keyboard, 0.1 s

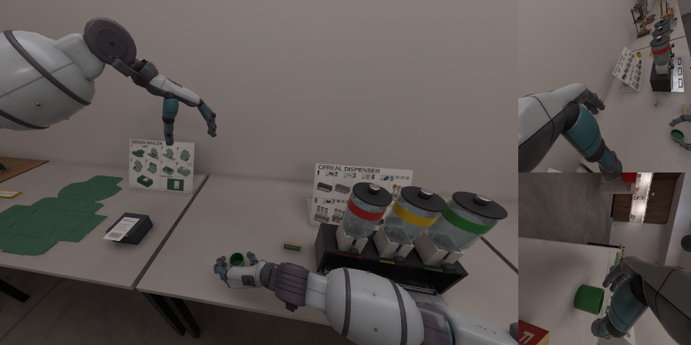R -81 620 347, -28 50 82, -95 0 -32, 74, tips 21 10 153, 30 105 154, 6 105 154. L -207 201 507, -1 100 1, -82 0 -57, 110, tips 21 7 153, 30 -123 155, 6 -123 155. Base. Camera 685, 0 56 83, 100 0 0

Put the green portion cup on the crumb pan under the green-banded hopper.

R> d1 f8
